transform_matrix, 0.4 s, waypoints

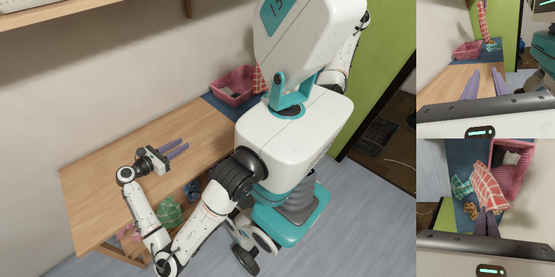R 403 -407 382, 24 -34 -91, 96 -6 28, 2. L 371 208 173, 11 -96 -24, -99 -11 -1, 33. Base. Camera -118 419 773, 54 -38 -75, -66 -75 -9
right matrix: 0.145 0.959 0.242 0.403 0.939 -0.056 -0.340 -0.407 -0.312 0.276 -0.909 0.382; gripper: 0.002
left matrix: 0.022 -0.994 0.111 0.371 -0.239 -0.113 -0.964 0.208 0.971 -0.006 -0.240 0.173; gripper: 0.033
base: 0.000 0.000 0.000

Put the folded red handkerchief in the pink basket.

right matrix: 0.128 0.956 0.265 0.421 0.938 -0.030 -0.344 -0.459 -0.321 0.293 -0.901 0.386; gripper: 0.000
left matrix: 0.021 -0.994 0.111 0.371 -0.240 -0.113 -0.964 0.208 0.971 -0.006 -0.241 0.173
